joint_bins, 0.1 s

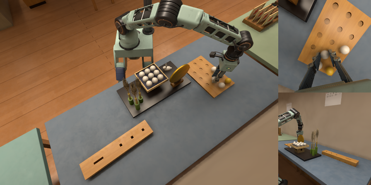R joints -41 55 41 71 -36 67 4, 306 547 44, 0 0 -100, -98 18 0, 35. Torso joints 276. Base. Camera 793 139 772, -47 -8 -88, -2 100 -8

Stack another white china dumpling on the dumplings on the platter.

129 125 129 128 129 130 128 55 128 128 128 128
